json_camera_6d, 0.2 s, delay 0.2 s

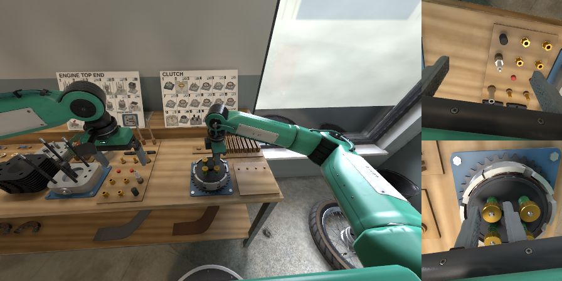R 23 79 608, 0 75 66, 20 64 -74, 30. L -276 69 448, 0 75 66, -100 3 -4, 110. Base. Camera 546, 0 -76 -65
{"right": {"position": [0.023, 0.079, 0.608], "rotation": [0.981, -0.132, 0.146, 0.196, 0.643, -0.740], "gripper": 0.030}, "left": {"position": [-0.276, 0.069, 0.448], "rotation": [0.052, 0.659, -0.751, -0.999, 0.035, -0.038], "gripper": 0.110}, "base": [0.000, 0.000, 0.000]}

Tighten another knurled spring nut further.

{"right": {"position": [0.023, 0.074, 0.603], "rotation": [0.506, -0.565, 0.651, 0.862, 0.327, -0.387], "gripper": 0.030}, "left": {"position": [-0.276, 0.069, 0.448], "rotation": [0.052, 0.658, -0.751, -0.999, 0.034, -0.039], "gripper": 0.110}, "base": [0.000, 0.000, 0.000]}
